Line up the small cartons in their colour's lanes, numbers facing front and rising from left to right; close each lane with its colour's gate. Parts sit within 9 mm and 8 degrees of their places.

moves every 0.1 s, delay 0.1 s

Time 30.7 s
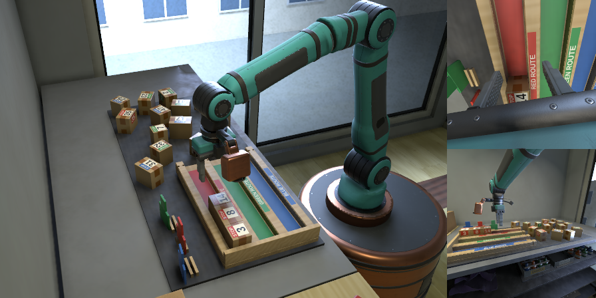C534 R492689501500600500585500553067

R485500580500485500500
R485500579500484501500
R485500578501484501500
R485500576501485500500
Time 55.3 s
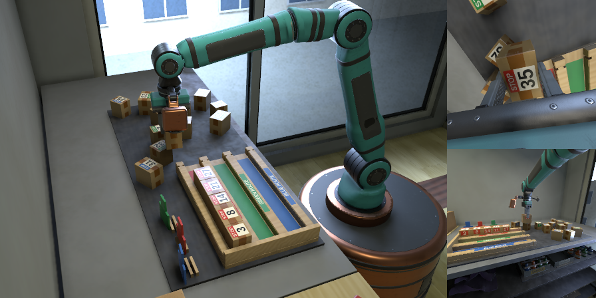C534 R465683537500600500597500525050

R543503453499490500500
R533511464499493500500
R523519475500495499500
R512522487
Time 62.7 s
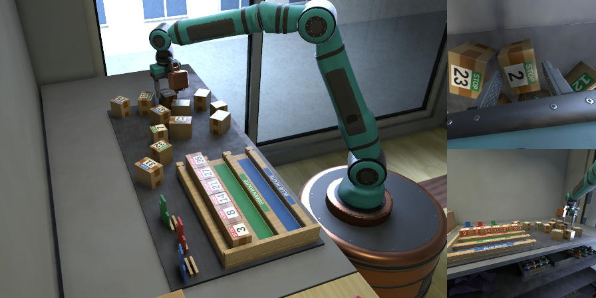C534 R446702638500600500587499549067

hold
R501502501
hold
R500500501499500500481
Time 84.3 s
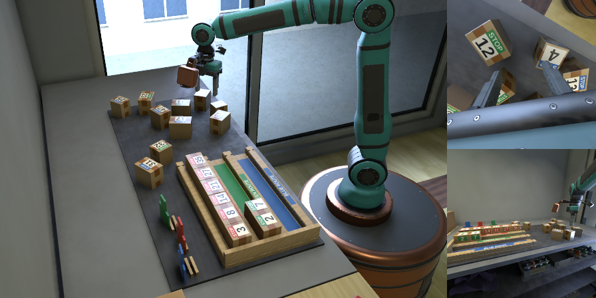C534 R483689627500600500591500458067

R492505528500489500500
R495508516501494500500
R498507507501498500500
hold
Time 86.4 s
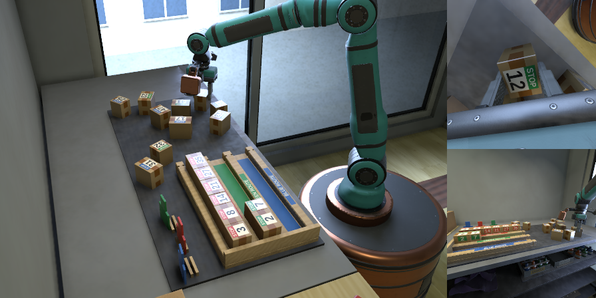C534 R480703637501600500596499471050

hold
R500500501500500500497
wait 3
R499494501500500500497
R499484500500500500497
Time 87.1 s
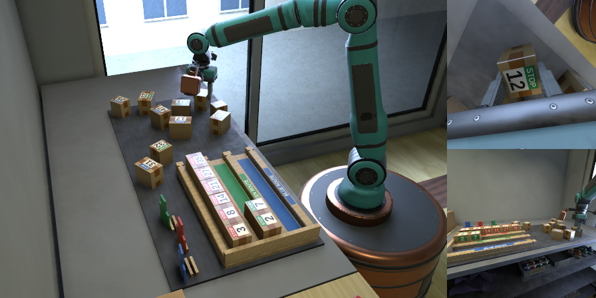C534 R480703637501600500596499471050

R500469500500500500497
R500457499500501500497
R502456492500504500497
R504463482500508500497
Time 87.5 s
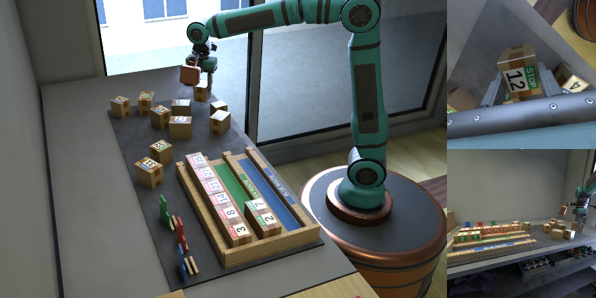C534 R480689636500600500595500469050

R508478467500515500497
R511489453500522500497
R514498440500528500497
R516499432500532500497
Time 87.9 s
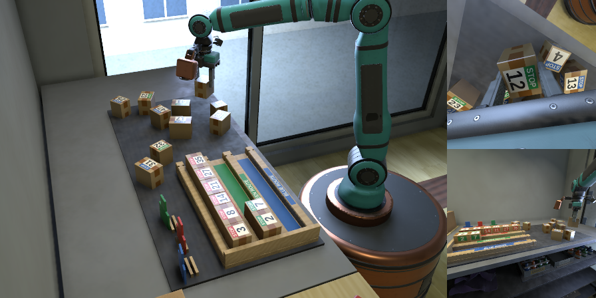C534 R484683620500600501584500447050

R517501427499534500497
R517500426499535500497
R517501426499535500497
R518501426499535500497
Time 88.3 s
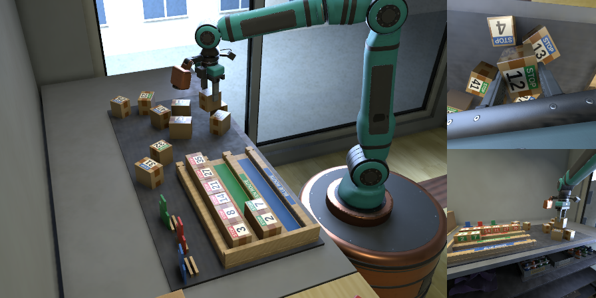C534 R490683593501600501554500416050

R517501426499535501497
R517500425500535501497
R517500425500534500500
R517501425499534500500
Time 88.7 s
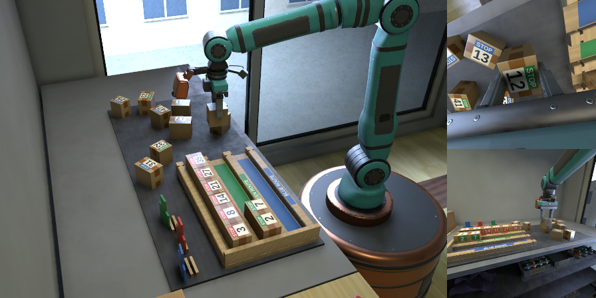C534 R497683565500600501512501401050

R517501426499535500500
R517500426499535500497
R517500425499535500497
R517500425499535500500
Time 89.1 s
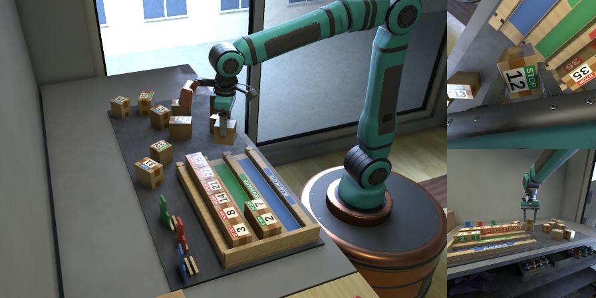C534 R503683538500600501468501405050

R517501425499535500497
R517501425499534499497
R517501425499534499500
R516500426499534499497
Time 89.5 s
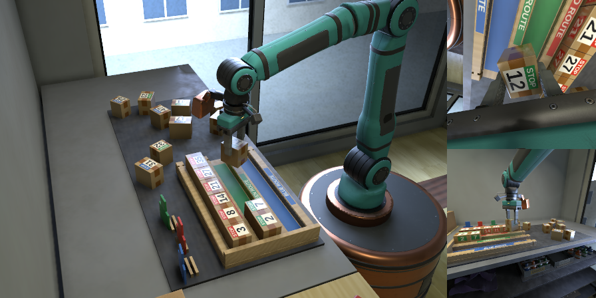C534 R509683511500600501431501428050

R515502432499532500497
R513504440499528500497
R510513454499521500497
R507520467499515499497
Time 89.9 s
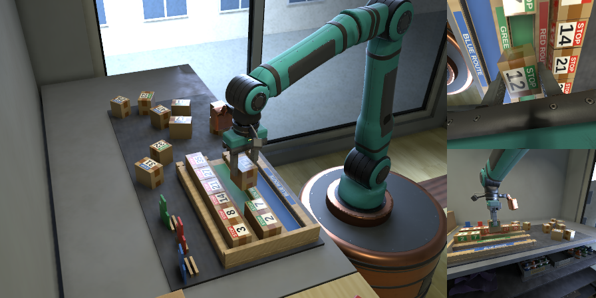C534 R515685488500600501410500457050

R503522482499508499497
R501518493499504499497
hold
R499504501500500500497
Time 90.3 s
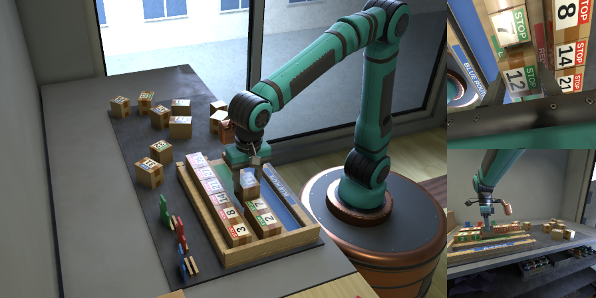C534 R516691483501600500407501464050

R499501501500500500497
R499501501500500500497
R500500501500500500497
R500500501
R500504500
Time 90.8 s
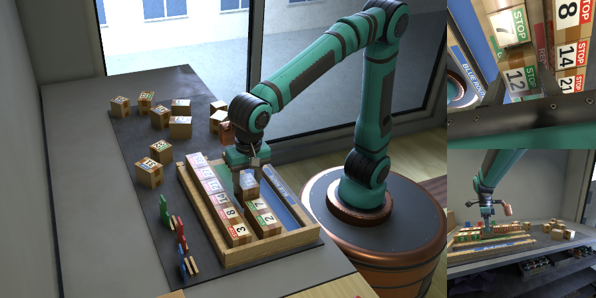C534 R516692483500600500407500464050

R500509499
R501516497
R502519496
R501517496
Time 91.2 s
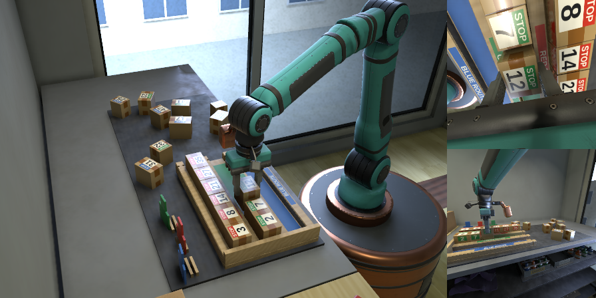C534 R516695482500600500407500464050

R501512497
R500506499
hold
hold
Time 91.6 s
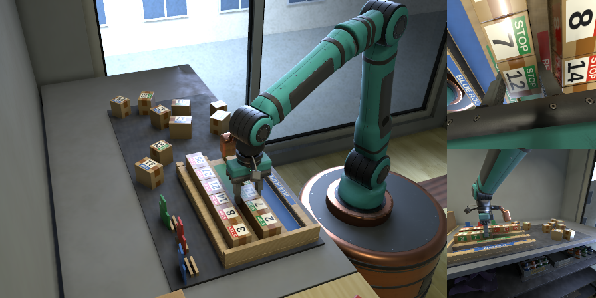C534 R516700481500600500407500464050

R500500501500499500517
hold
hold
hold
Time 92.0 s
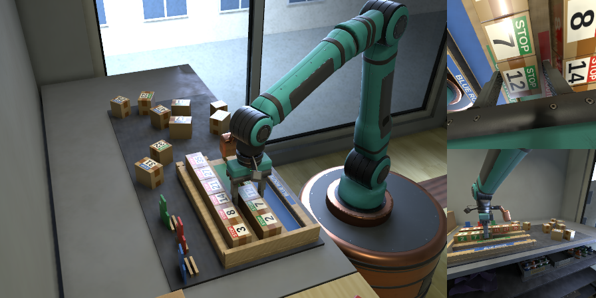C534 R516700481500600500407500463067

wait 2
R499498501
R499493501
R499486501
R500477501
R500473501
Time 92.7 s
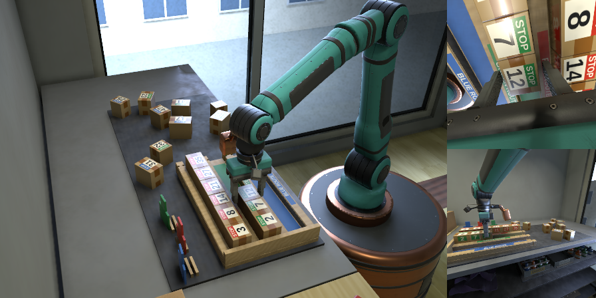C534 R516697481500600500407500463067

R500478501
R498489502
R495496508500501500500
R490499516500502500500
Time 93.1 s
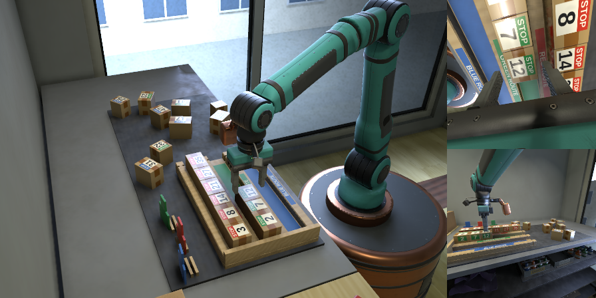C534 R516690481500600500407500463067

R482500529500503500500
R475500541500503500500
R467500553500504500500
R463500560500505500500
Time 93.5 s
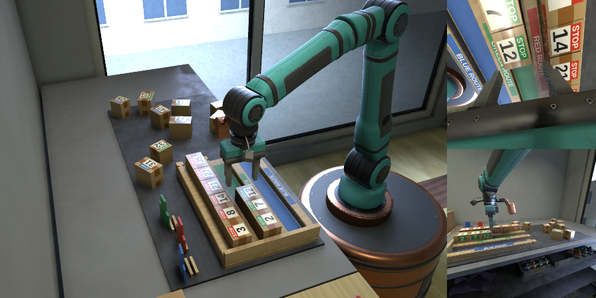C534 R509690492500600500406500467067

R460500564500505500500
R460500565500505500500
R459500566501506501500
R459500566501506501500
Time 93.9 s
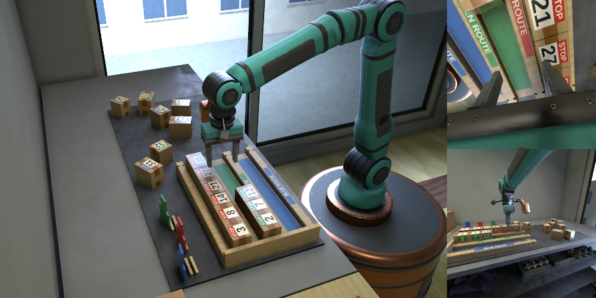C534 R496689515501600499404501473067

R459500566501506501500
R459500566500505500500
R459501566501505500500
R459501567501505500500
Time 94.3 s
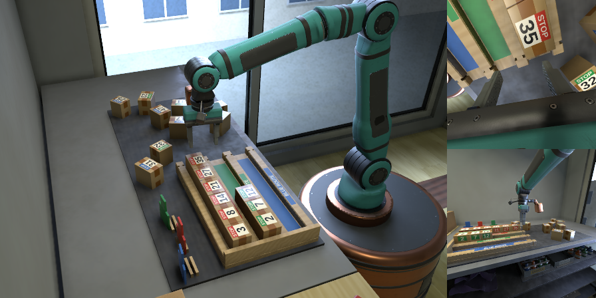C534 R481689539501600499402500480067

R459500566501506501500
R459500566501506501500
R459500566501506501500
R460501566501505500500
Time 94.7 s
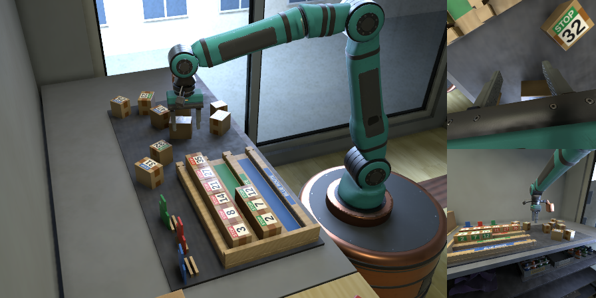C534 R466689563500600500401500487067

R460501566500505500500
R459500566500505500500
R459500566500506501500
R459500566501506501500
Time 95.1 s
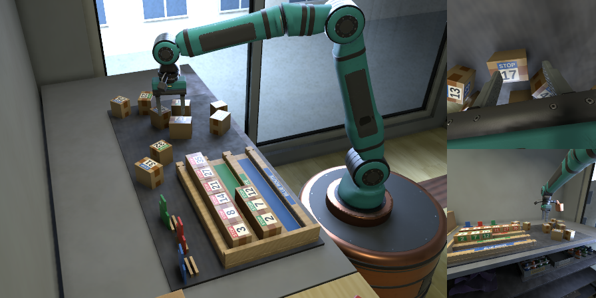C534 R452689587500600499400500493067

R460501566501506500500
R460500565501505500500
R461501563500505500500
R464500559500505501500
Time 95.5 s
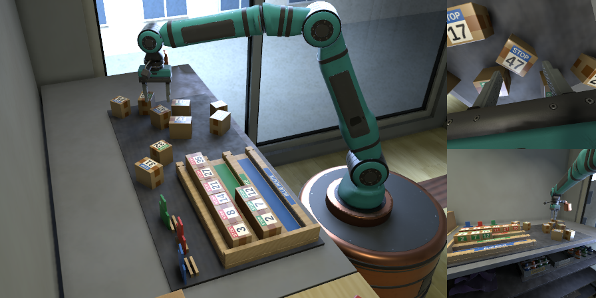C534 R437689611500600500400500500067

R470501549500504501500
R478501538501503500500
R486504524501502500500
R493507513
